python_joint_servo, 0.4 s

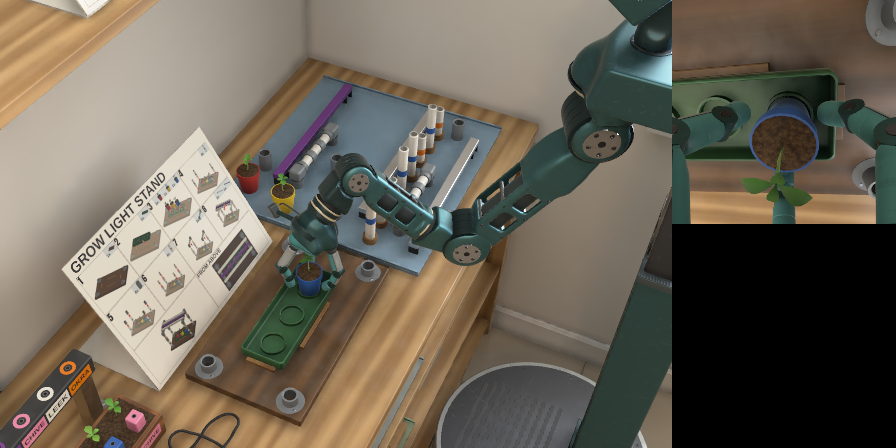R joints -25 28 105 23 -90 157, 503 253 72, 7 10 -99, -54 -83 -12, 62, tips 0 -39 153, 34 20 153, -34 19 153. Torso joints 611. Base. Camera -64 1197 1327, 33 -62 -71, -88 -47 0
arm.servo_j([-0.435, 0.483, 1.833, 0.395, -1.573, 2.740])
arm.gripper.move(0.062)
arm.move_thumb(0.000, -0.039, 0.153)
arm.move_index(0.034, 0.020, 0.153)
arm.move_middle(-0.034, 0.019, 0.153)
torso.move(0.611)
base.move(0.000, 0.000, 0.000)

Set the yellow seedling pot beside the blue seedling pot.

arm.servo_j([-0.435, 0.509, 1.854, 0.396, -1.616, 2.758])
arm.gripper.move(0.064)
arm.move_thumb(0.000, -0.040, 0.153)
arm.move_index(0.035, 0.020, 0.153)
arm.move_middle(-0.034, 0.020, 0.153)
